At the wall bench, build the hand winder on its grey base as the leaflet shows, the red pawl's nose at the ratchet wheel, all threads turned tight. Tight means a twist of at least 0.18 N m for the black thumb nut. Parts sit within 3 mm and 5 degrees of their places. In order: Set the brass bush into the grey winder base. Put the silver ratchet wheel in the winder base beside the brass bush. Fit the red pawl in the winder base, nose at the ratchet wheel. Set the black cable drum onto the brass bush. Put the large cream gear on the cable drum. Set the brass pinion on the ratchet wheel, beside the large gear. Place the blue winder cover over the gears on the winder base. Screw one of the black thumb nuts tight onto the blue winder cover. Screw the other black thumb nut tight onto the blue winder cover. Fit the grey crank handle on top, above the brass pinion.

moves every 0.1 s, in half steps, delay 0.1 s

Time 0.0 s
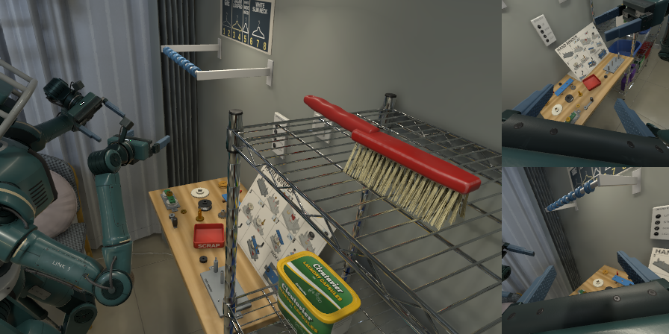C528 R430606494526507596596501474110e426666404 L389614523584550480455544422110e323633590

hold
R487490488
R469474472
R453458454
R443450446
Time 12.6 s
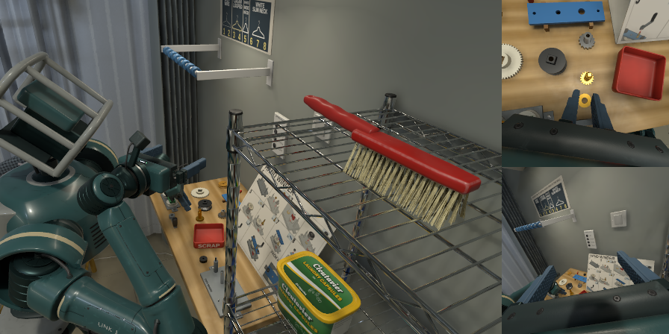C528 R467586424547507588588501453110e477641348 L452696525544590505510500401022e361667550

L541486416498510501500e592498525
L541486416498508501500
L540488414497508499500
L545488410499510498500
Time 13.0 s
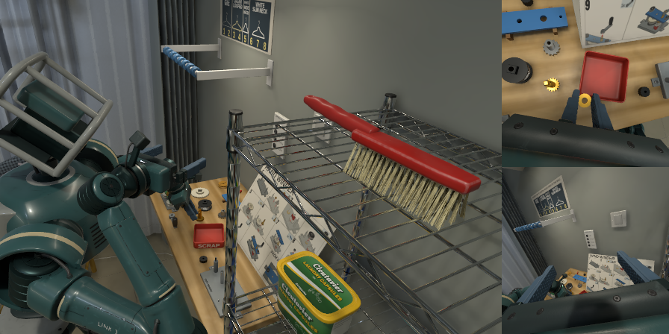C528 R467586425547507588588501453110e477641348 L460693509544590502504500400022e377669552

L547488405500510500500e621538459
L549488402500510500500e623506469
L547490405498510501500e614484473
L547490405498512501500e609476466
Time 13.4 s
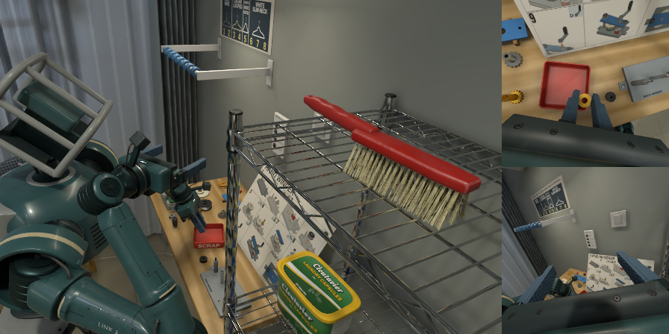C528 R467586424547507588588501453110e477641348 L471690486544590499496501400022e408675543

L549492402498512501500e605468461
L549494402498510501500e599462457
L549494404498510501500e592462449
L547496405500510500500e582468441
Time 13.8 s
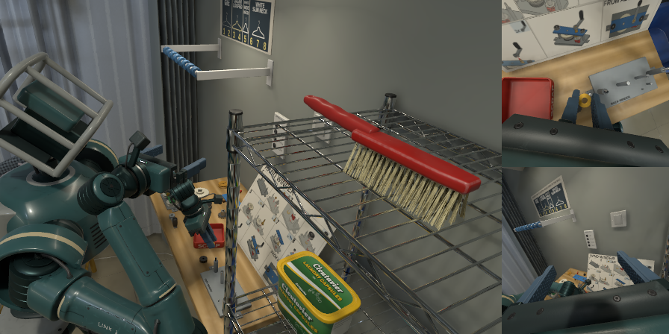C528 R467586424547507588588501453110e477641348 L482688465544590496488501401022e431667533

L546500406500510500500e568482433
L537514427497508499500
L522530454497506499500
L511526478
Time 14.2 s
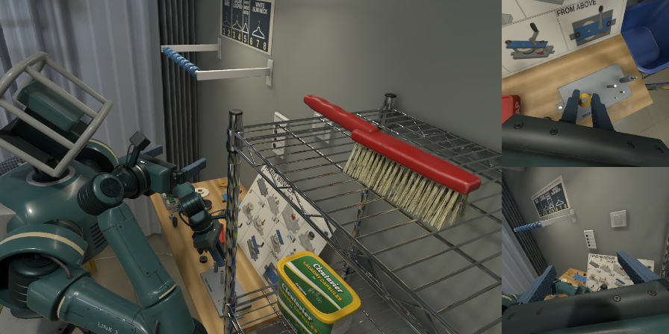C528 R467586424547507588588501453110e477641348 L489691449544590493482501402022e440666521

L503510492500502500500
hold
hold
L498502496498500501500
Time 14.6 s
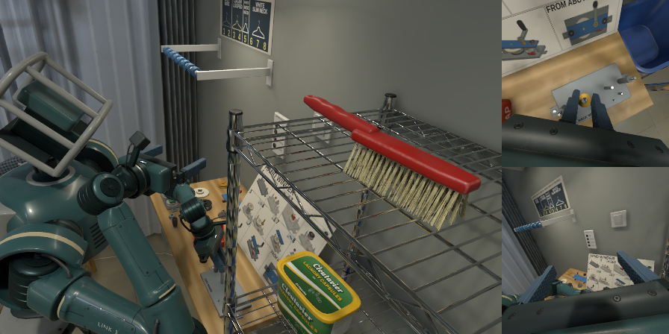C528 R467586424547507588588501453110e477641348 L490693448543590493481501402022e441667520

L498506490
L499508492
L500510496
L500512500
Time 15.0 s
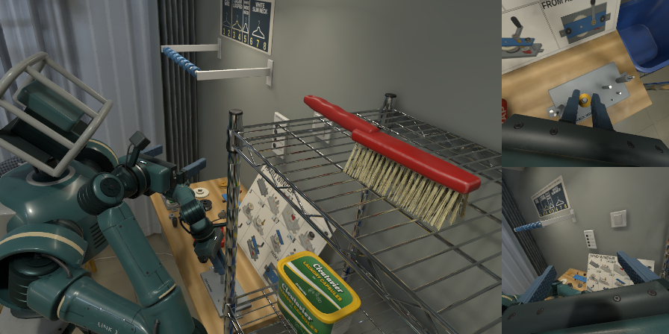C528 R467586424547507588588501453110e477641348 L489694447543590492481500402021e441667519

L498514501
L498510501
hold
hold
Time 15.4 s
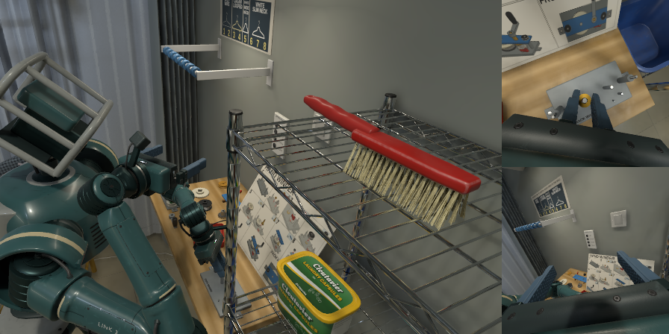C528 R467586424547507588588501453110e477641348 L490696446543590492481500402021e440668519

hold
L499526503
L499550503
L499552503
L499540503
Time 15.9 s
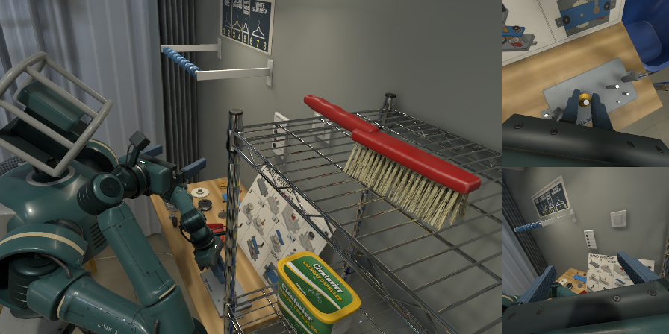C528 R467586424547507588588501453110e477641348 L490704446543590492481500402021e438671520

L499524503
hold
hold
hold
L499504503501500502512
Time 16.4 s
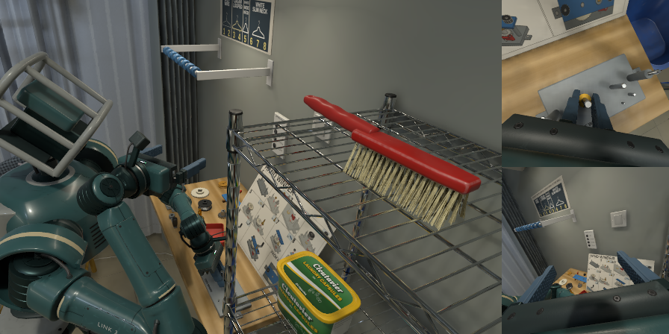C528 R467586424547507588588501453110e477641348 L490706446544590492481500402021e437672520

hold
hold
hold
L500488506
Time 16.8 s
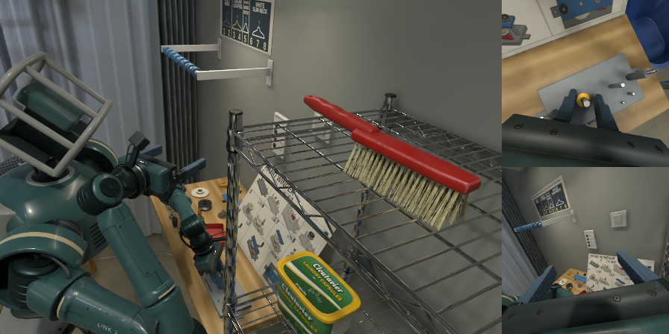C528 R467586424547507588588501453110e477641348 L489706446543590491481500402033e437672520

L502460504
L502430506500498500500
L499420513500496500500
L497434540499492498504
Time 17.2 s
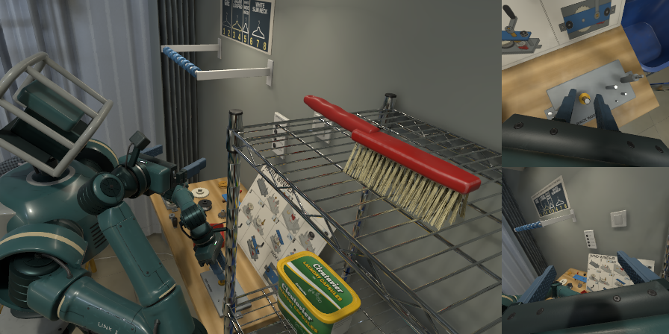C528 R467586424547507588588501453110e477641348 L489694448543590493482500402033e440667520

L495464578499486498500
L493486604500482500508
L494494611501480497500
L493496609501478497503
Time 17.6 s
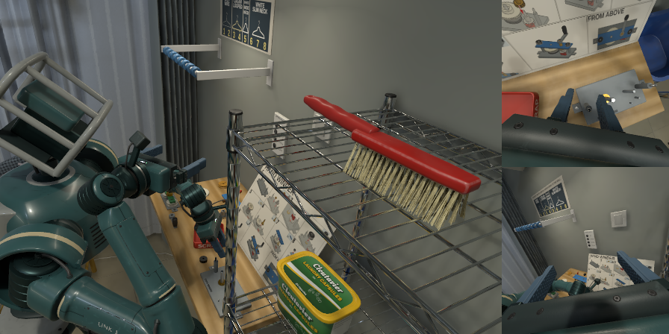C528 R467586425547507588588501453110e477641348 L488689465545589497493500400042e435665530

L492498611501478497500
L492500611501480497504
L494502611501480497500
L493504609502478499504
